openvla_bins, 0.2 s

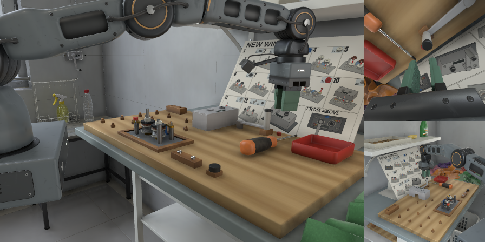R 256 -39 674, 0 97 24, -17 -24 96, 21. Camera 219, 0 -97 -24

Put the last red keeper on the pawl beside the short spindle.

129 144 132 127 129 128 58
